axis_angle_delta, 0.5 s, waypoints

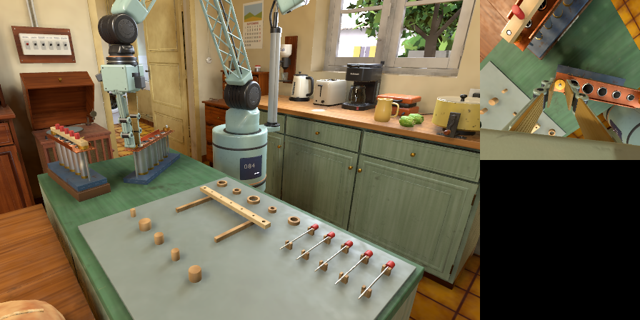R 318 -558 161, 0 0 -100, -84 55 0, 28. Base. Camera 1318 -637 426, -85 41 -34, 43 90 0

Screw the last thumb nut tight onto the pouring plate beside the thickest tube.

position: 0.0 0.0 0.0; rotation: 0.00 0.00 -1.00 46.1; gripper: 2.2
base: 0.0 0.0 0.0
